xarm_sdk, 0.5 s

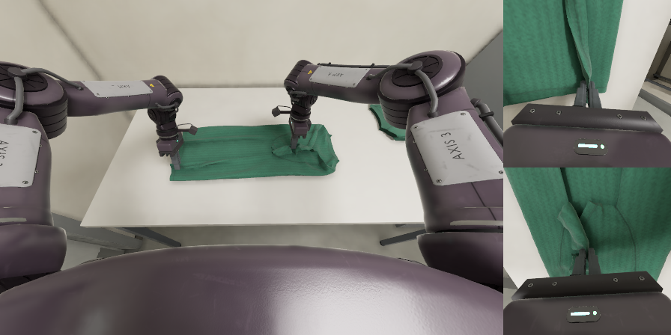R 582 -171 41, -19 0 -98, 98 0 -19, 5. L 487 289 28, -40 0 -91, -91 0 40, 3. Base. Head 0 58. Camera 126 1 599, 52 0 -85, 0 -100 0
right.set_servo_cartesian([582.1, -170.9, 40.6, -169.2, -0.1, 90.1])
right.set_gripper_position(36)
left.set_servo_cartesian([487.0, 288.6, 27.8, 156.1, -0.1, -90.2])
left.set_gripper_position(26)
base.move(0.0, 0.0, 0.0)
head.move(0.0, 58.0)

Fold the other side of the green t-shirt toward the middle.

right.set_servo_cartesian([582.0, -171.1, 40.3, -169.1, -0.1, 90.1])
right.set_gripper_position(183)
left.set_servo_cartesian([486.2, 288.6, 27.7, 156.0, -0.1, -90.2])
left.set_gripper_position(188)
